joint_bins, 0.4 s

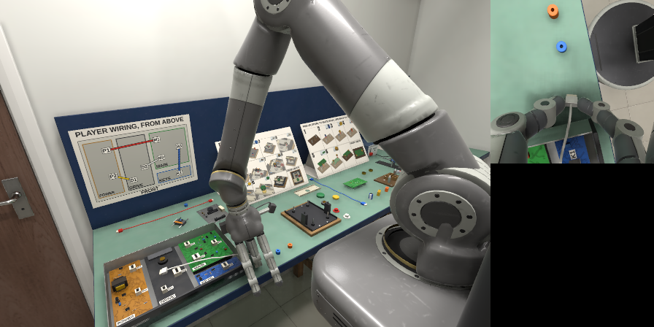R joints -23 35 3 126 -32 33 -127, 422 121 851, -5 -20 -98, -97 25 0, 16, tips 0 -22 176, 30 123 159, 0 17 178, -30 124 157. Torso joints 802. Base. Camera -79 402 1380, 82 -44 -37, -49 -87 -5

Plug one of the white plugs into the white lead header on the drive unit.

131 117 132 129 129 140 120 0 128 142 123 128 118 136 128 109 119 128 119 135 128 128 128 128
